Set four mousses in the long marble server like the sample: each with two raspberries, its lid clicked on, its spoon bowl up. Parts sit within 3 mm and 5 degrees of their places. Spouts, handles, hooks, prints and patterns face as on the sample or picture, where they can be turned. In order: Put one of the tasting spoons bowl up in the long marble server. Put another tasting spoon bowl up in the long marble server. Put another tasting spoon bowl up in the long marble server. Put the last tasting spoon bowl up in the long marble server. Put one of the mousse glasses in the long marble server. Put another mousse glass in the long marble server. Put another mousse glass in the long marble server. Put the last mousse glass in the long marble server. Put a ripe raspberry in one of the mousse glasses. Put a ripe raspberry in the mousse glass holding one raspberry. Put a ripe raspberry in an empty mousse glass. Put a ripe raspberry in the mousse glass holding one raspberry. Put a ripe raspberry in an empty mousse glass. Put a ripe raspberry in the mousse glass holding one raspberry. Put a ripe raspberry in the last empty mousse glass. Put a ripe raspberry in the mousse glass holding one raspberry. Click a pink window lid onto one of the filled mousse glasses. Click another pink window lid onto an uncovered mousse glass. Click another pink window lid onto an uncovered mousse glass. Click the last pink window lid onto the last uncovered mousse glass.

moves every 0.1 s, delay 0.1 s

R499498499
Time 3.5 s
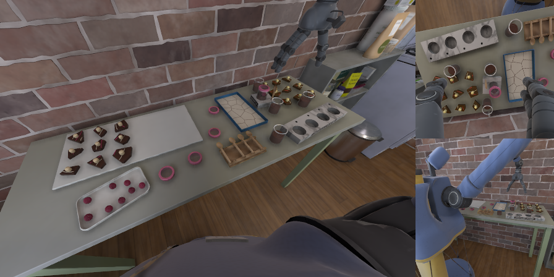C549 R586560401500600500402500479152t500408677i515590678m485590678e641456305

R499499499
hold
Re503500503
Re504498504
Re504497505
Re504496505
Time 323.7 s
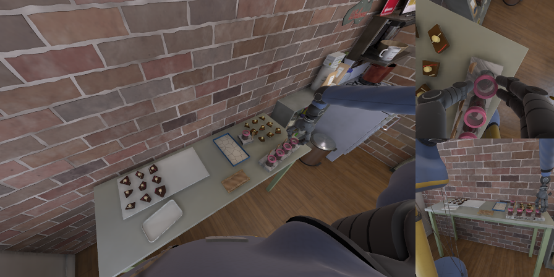C549 R651696421500600500577499437046t500465676i515532678m485536678e670555328

Rt500497500i500503500m500503500
Rt500493500i500509500m500506500
Rm500504500
Rt500496501m500502500
Ri500502500
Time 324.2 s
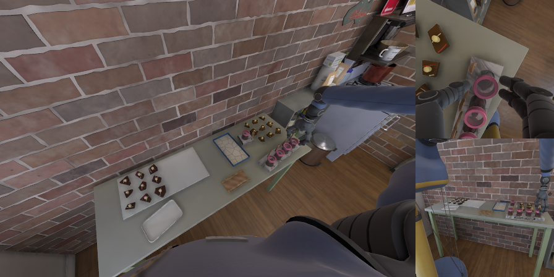C549 R651696421500600500577499437060t500458676i515540678m485542678e670555328

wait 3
Rt500499500
hold
hold
R499496498t500494500i500506500m500506500
R499494498
R499492498
R499489498
R500482498
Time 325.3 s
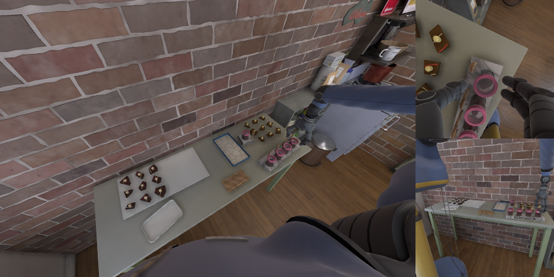C549 R651695421500600500577499437071t500452677i515546678m485546678e670554327

R501476497
R506470488
R513467479
R517471473
R517478473
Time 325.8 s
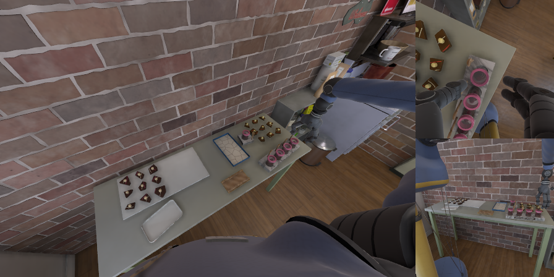C549 R655682416501600500577500437073t500451677i515547678m485547678e676551317

R514485479
R509489486
R504494492
hold
hold
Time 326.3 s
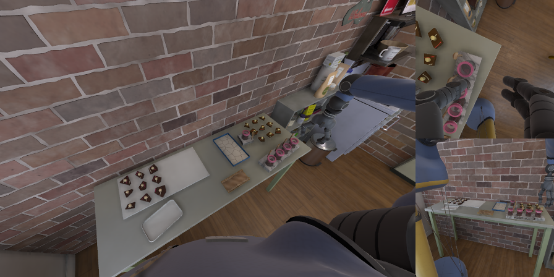C549 R661674407501600500577500437073t500451677i515547678m485547678e681551307

hold
hold
hold
hold
R499498499
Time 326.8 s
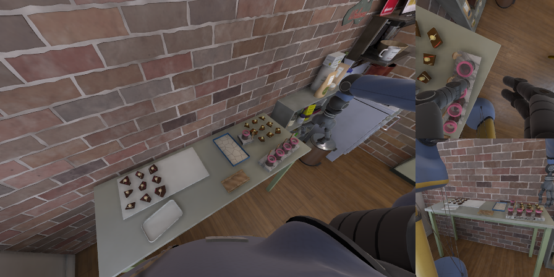C549 R661674407501600500577499437073t500451677i515547678m485547678e682551306

hold
hold
hold
hold
hold
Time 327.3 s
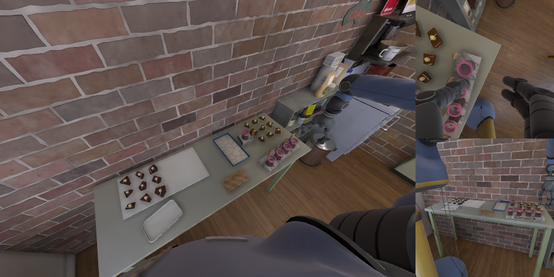C549 R661674407501600500577499437073t500451677i515547678m485547678e681551307

done
